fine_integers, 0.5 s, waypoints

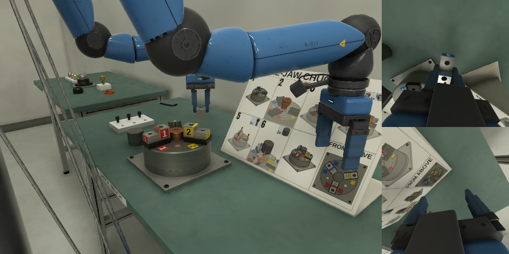R 524 -334 142, 0 0 -100, -47 -88 0, 94. L 509 150 119, 0 0 -100, 84 -54 0, 32. Base. Camera 16 -622 398, 47 81 -35, 86 -51 -3
52393,-33427,14242,30481,-7604,23,9400,50883,15005,11907,27528,15046,6,3186,0,0,0

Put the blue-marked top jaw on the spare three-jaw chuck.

52362,-33431,14257,30542,-7451,-19,9400,39578,10137,16046,26550,16821,-127,1586,-11,55,8
